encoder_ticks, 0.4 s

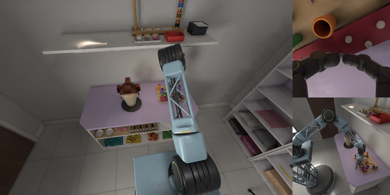R joints -1 58 -24 90 33 39 81, 771 -192 51, 1 0 -100, -50 -87 0, 4, tips 0 -15 159, 30 122 159, 0 12 161, -30 122 160. Torso joints 550. Base. Camera 18 191 939, 66 -10 -74, -15 -99 0
2036,2707,1775,3070,2428,2492,2968,4,0,-15,159,30,122,159,0,12,161,-30,122,160,550,0,0,2048

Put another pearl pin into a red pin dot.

2035,2703,1773,3072,2427,2495,2969,0,0,-11,155,30,113,167,0,4,155,-30,113,167,550,0,0,2048
